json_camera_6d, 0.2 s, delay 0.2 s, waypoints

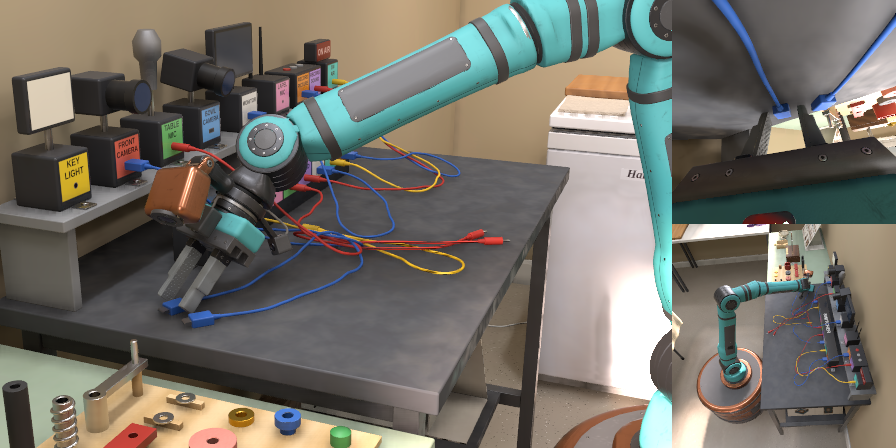R -198 92 1113, -51 83 -22, 69 24 -69, 38. Camera 463, 1 -95 -32
{"arm": {"position": [-0.198, 0.092, 1.113], "rotation": [0.518, 0.506, 0.689, 0.685, 0.237, -0.689], "gripper": 0.038}}

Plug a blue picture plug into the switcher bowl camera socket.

{"arm": {"position": [-0.199, 0.093, 1.114], "rotation": [0.518, 0.506, 0.690, 0.685, 0.237, -0.689], "gripper": 0.000}}
